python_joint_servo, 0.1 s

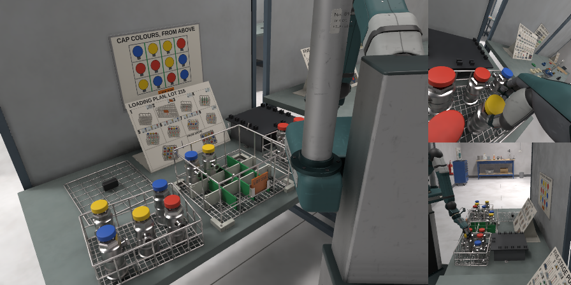R joints 2 49 118 -25 17, 583 7 899, 5 17 -98, 96 -26 0, 39, tips 15 19 124, 24 74 126, 6 73 125. Torso joints 757. Base. Camera -559 307 1443, 88 9 -46, 7 -100 -6
arm.servo_j([0.033, 0.848, 2.056, -0.432, 0.295])
arm.gripper.move(0.039)
arm.move_thumb(0.015, 0.019, 0.124)
arm.move_index(0.024, 0.074, 0.126)
arm.move_middle(0.006, 0.073, 0.125)
torso.move(0.757)
base.move(0.000, 0.000, 0.000)

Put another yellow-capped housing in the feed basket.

arm.servo_j([0.044, 0.859, 2.079, -0.496, 0.441])
arm.gripper.move(0.024)
arm.move_thumb(0.017, 0.027, 0.123)
arm.move_index(0.024, 0.069, 0.125)
arm.move_middle(0.006, 0.071, 0.125)
